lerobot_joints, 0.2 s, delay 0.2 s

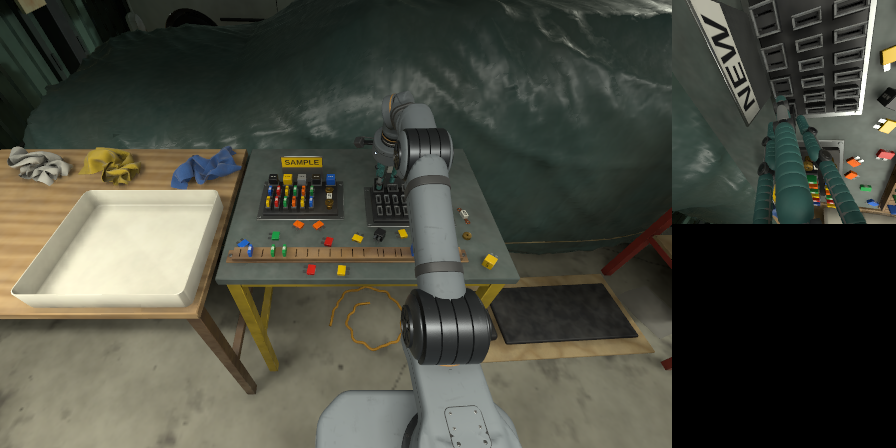R joints -4 2 61 48 -18 64 45, 801 18 81, 28 -1 -96, -83 -49 -24, 41. Torso joints 783. Base. Head 0 49. Camera 18 169 755, 66 0 -75, 0 -100 0
{"j1.pos": -3.6, "j2.pos": 2.3, "j3.pos": 61.2, "j4.pos": 48.0, "j5.pos": -18.3, "j6.pos": 63.7, "j7.pos": 44.9, "grip.pos": 32, "t1.pos": 783.4, "forward.pos": 0.0, "left.pos": 0.0, "turn_left.pos": 0.0, "pan.pos": 0.1, "tilt.pos": 48.7}

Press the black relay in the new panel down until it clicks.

{"j1.pos": -3.6, "j2.pos": 2.2, "j3.pos": 59.5, "j4.pos": 47.7, "j5.pos": -19.1, "j6.pos": 66.0, "j7.pos": 44.3, "grip.pos": 0, "t1.pos": 783.3, "forward.pos": 0.0, "left.pos": -0.2, "turn_left.pos": 0.0, "pan.pos": 0.1, "tilt.pos": 48.7}
